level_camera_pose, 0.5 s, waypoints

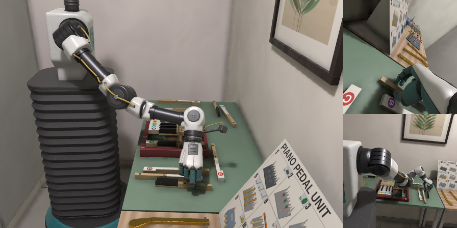R 93 636 826, -1 100 -4, -9 -4 -99, 20, tips 15 29 124, 24 64 125, 6 64 125, -10 40 66, -21 39 60. Base. Camera 665, 1 42 91, 100 -2 0
R523659456499600496491496401020t500500500i500500500m500500500r500500500l500500500 B500500500

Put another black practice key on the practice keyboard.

R523662456499600495491495401019l500500499
